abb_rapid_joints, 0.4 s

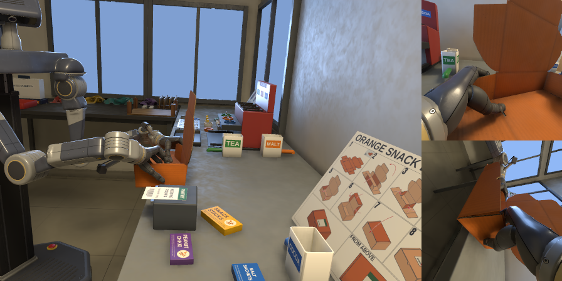R joints -7 53 -7 52 63 -82 -113, 620 64 819, 48 45 -75, -48 85 21, 6, tips 15 24 126, 23 44 116, 5 46 118, -15 49 117, -25 51 107. L joints 18 10 17 95 63 -52 -16, 565 304 809, 63 -57 -53, -78 -45 -44, 46, tips 22 -7 125, 26 -65 125, 4 -71 125, -12 -73 122, -27 -78 109. Torso joints 441. Base. Camera 1125 -782 1204, -35 90 -25, 92 38 6
T_ROB_R: MoveAbsJ [-6.7,53.4,-6.9,51.6,63.3,-81.5,-113.3], vmax, fine, tool0;
T_ROB_R: g_MoveTo 5.6;
T_ROB_R: Set_thumb [15.0,24.3,126.1];
T_ROB_R: Set_index [22.6,43.6,116.4];
T_ROB_R: Set_middle [4.6,46.3,118.2];
T_ROB_R: Set_ring [-14.7,49.0,117.0];
T_ROB_R: Set_little [-25.2,51.4,106.8];
T_ROB_L: MoveAbsJ [17.9,10.2,17.0,95.1,62.6,-51.6,-16.1], vmax, fine, tool0;
T_ROB_L: g_MoveTo 46.3;
T_ROB_L: Set_thumb [22.3,-6.7,125.2];
T_ROB_L: Set_index [25.9,-64.6,124.7];
T_ROB_L: Set_middle [4.1,-71.4,125.3];
T_ROB_L: Set_ring [-12.3,-73.2,121.7];
T_ROB_L: Set_little [-27.3,-77.5,109.2];
Set_torso [440.6];
Set_base [0.0,0.0,0.0];

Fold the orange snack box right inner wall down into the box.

T_ROB_R: MoveAbsJ [-6.8,55.4,-10.8,49.6,57.8,-79.9,-116.6], vmax, fine, tool0;
T_ROB_R: g_MoveTo 0.2;
T_ROB_R: Set_thumb [16.2,47.5,121.0];
T_ROB_R: Set_index [21.0,55.4,123.5];
T_ROB_R: Set_middle [4.2,53.2,123.1];
T_ROB_R: Set_ring [-12.6,53.5,120.9];
T_ROB_R: Set_little [-27.2,58.4,108.8];
T_ROB_L: MoveAbsJ [18.0,10.1,17.1,94.4,62.8,-51.6,-17.2], vmax, fine, tool0;
T_ROB_L: g_MoveTo 50.4;
T_ROB_L: Set_thumb [12.8,-2.6,125.1];
T_ROB_L: Set_index [25.3,-63.2,124.1];
T_ROB_L: Set_middle [4.0,-71.5,125.3];
T_ROB_L: Set_ring [-12.2,-73.1,121.6];
T_ROB_L: Set_little [-27.2,-77.4,109.2];
Set_base [0.1,-0.1,0.0];
